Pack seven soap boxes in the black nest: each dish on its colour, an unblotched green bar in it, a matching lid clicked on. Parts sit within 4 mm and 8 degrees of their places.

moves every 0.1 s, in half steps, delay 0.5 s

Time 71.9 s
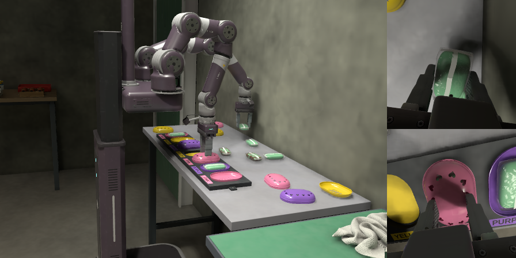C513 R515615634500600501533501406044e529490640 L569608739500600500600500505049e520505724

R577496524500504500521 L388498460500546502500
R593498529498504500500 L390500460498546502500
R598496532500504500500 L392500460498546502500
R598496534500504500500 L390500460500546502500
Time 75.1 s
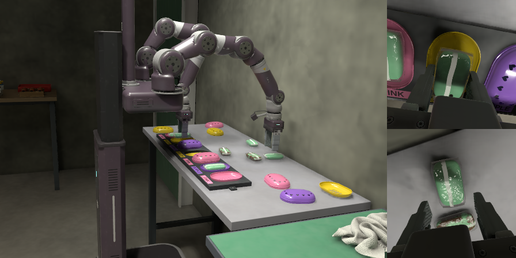C513 R590616657500600500523500403066e546504641 L489615710500600500533500406049e506491712

R500502500
hold
hold
R498498500500500500479 L498500498500500500510
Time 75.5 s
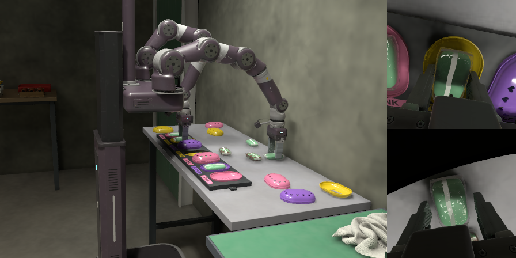C513 R593624657499600500523500403066e548515641 L490621710500600500534500406049e508497712

L498500498500500500506
L498498500
hold
R498494500500500500496 L498498500
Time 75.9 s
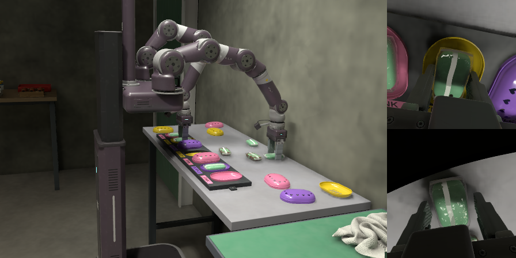C513 R594625657500600500523500403066e549516641 L490621710500600500534500406049e508498712

R498470500 L498474500
R496446498 L500450502
R487436487 L505444514
R474442470500498500500 L510458533500498500518
R457456447 L523476561500496500500
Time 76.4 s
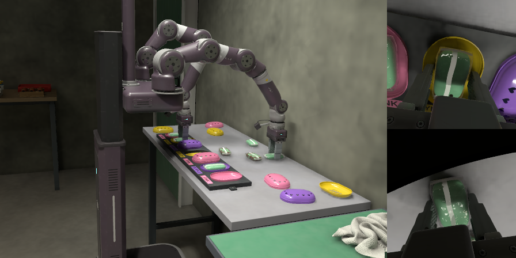C513 R594625657500600500523500403049e549517641 L490621710500600500534500406055e508497712

R440472429498498500500 L531488584500496500527
R427486416498496502500 L539490598500496500500
R423492410 L540490604502496500500
R423496406500498502500 L540492606502494500500
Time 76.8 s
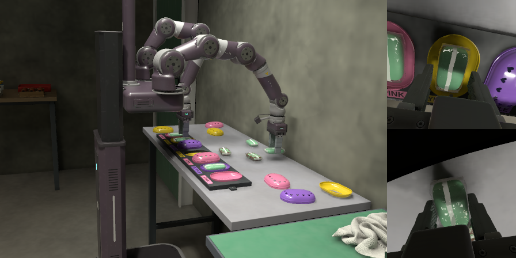C513 R592615656500600500523500403049e547504639 L491612712500600500534500406055e504486716

R421498403500496500500 L542496607502494500500
R421500405 L542498609502494500500
R421500407498496502500 L544498609
R423500408 L542498609500496498500
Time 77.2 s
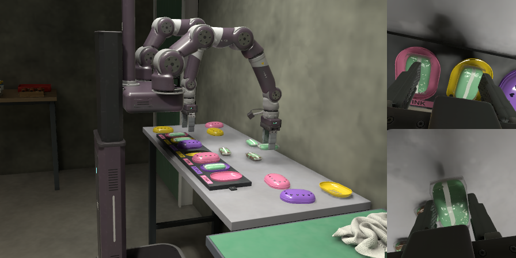C513 R582610643501600500525500403049e544494633 L496610727500600499536499407090e500483729

R423500406498496500500 L540498608502494500500
R421500405 L540498608
R421500405 L540498606502496500500
R421502405500498502500 L540500606502494500500
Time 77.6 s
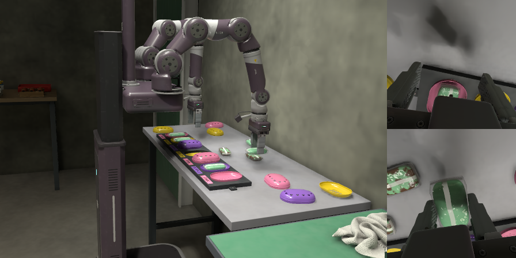C513 R566609624501600501528501404049e540487621 L505609748500600500540500408090e496483742

R423504410500496502500 L542500609502494500500
R438504424500496502500e437508440 L542498607502494500500e503530522
R457506443e440510465 L540498602e506558538
R478520467498498500500 L531502588502496498500
